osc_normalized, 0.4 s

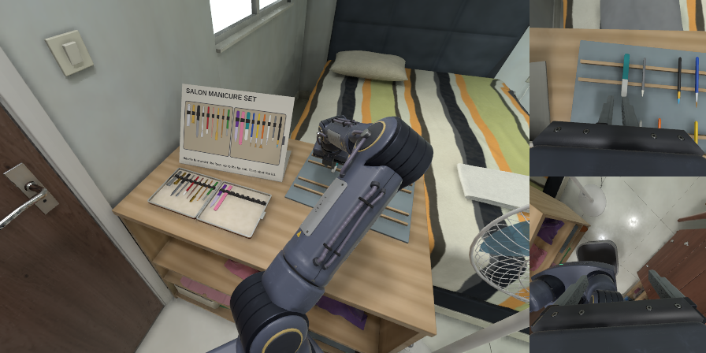R 241 -259 322, 0 0 -100, 0 -100 0, 110. L 480 605 64, 31 27 -91, 65 -76 0, 14. Base. Head 67 44. Camera 3 76 660, 28 66 -70, 92 -39 0

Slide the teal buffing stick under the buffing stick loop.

[0.000, 0.000, 0.000, 0.000, 0.000, 0.000, -1.00, 0.120, 0.011, -0.027, 0.015, -0.024, 0.002, 0.74, 0.000, 0.000, 0.000, 0.000, 0.000]
